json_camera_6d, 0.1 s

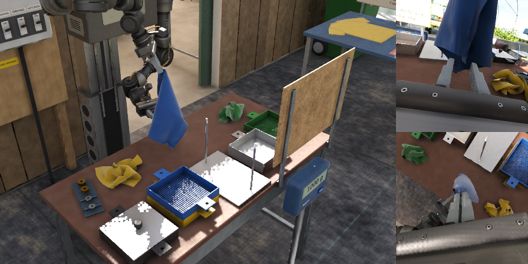R -146 -238 1579, 42 75 51, 2 55 -83, 2. L -165 -63 1770, 52 49 -70, -85 28 -44, 31. Base. Camera 1049, 1 -83 -55
{"right": {"position": [-0.146, -0.238, 1.579], "rotation": [0.910, -0.356, -0.215, 0.019, 0.551, -0.834], "gripper": 0.002}, "left": {"position": [-0.165, -0.063, 1.770], "rotation": [0.018, -0.825, -0.564, -0.852, 0.282, -0.440], "gripper": 0.031}, "base": [0.000, 0.000, 0.000]}

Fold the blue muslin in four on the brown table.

{"right": {"position": [-0.146, -0.238, 1.579], "rotation": [0.909, -0.356, -0.216, 0.018, 0.551, -0.834], "gripper": 0.000}, "left": {"position": [-0.161, -0.058, 1.763], "rotation": [0.018, -0.824, -0.566, -0.852, 0.284, -0.440], "gripper": 0.031}, "base": [0.000, 0.000, -0.001]}
